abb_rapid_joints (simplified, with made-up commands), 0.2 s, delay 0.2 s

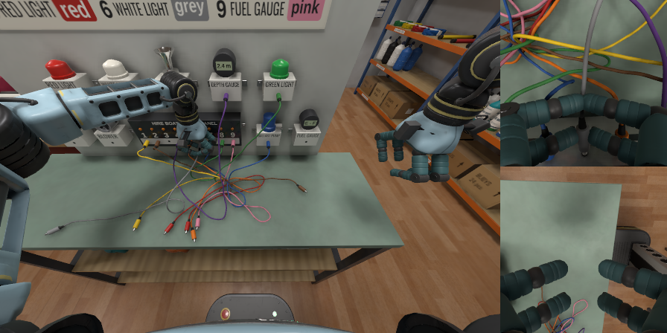R joints 130 76 -105 118 -70 107 41, 375 -319 220, -1 0 -100, -100 -4 1, 25, tips 19 -21 109, 19 21 109, -19 21 109, -19 -20 109. L joints 107 33 -109 80 -76 82 131, 550 173 105, 2 0 -100, 6 100 0, 0, tips 19 5 109, 19 -6 108, -19 -12 108, -19 11 108. Torso joints 644. Base. Head 0 48. Camera 132 -1 503, 67 0 -75, 0 -100 0
T_ROB_R: MoveAbsJ [129.7,76.4,-105.0,117.9,-70.2,106.8,40.8], v10, fine, tool0;
T_ROB_R: g_MoveTo 25.4;
T_ROB_R: Set_thumb [18.6,-21.1,108.8];
T_ROB_R: Set_index [18.6,20.6,108.9];
T_ROB_R: Set_middle [-18.6,21.0,108.6];
T_ROB_R: Set_ring [-18.6,-20.3,108.9];
T_ROB_L: MoveAbsJ [106.7,33.3,-108.7,80.5,-75.5,82.4,130.6], v10, fine, tool0;
T_ROB_L: g_MoveTo 0.0;
T_ROB_L: Set_thumb [18.6,4.8,109.2];
T_ROB_L: Set_index [18.6,-6.2,108.4];
T_ROB_L: Set_middle [-18.6,-11.6,107.9];
T_ROB_L: Set_ring [-18.6,11.1,107.6];
Set_torso [644.5];
Set_base [0.0,0.0,0.0];
Set_head [-0.1,48.0];

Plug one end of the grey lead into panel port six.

T_ROB_R: MoveAbsJ [129.7,76.3,-105.0,117.7,-70.2,106.7,40.7], v10, fine, tool0;
T_ROB_R: g_MoveTo 25.6;
T_ROB_R: Set_thumb [18.6,-21.7,108.7];
T_ROB_R: Set_index [18.6,20.7,108.7];
T_ROB_R: Set_middle [-18.6,21.1,108.5];
T_ROB_R: Set_ring [-18.6,-20.2,109.0];
T_ROB_L: MoveAbsJ [106.4,32.5,-108.7,79.0,-75.4,82.5,130.0], v30, fine, tool0;
T_ROB_L: Set_thumb [18.6,-3.9,102.1];
T_ROB_L: Set_index [18.6,6.7,98.3];
T_ROB_L: Set_middle [-18.6,0.4,99.4];
T_ROB_L: Set_ring [-18.6,-0.8,99.2];
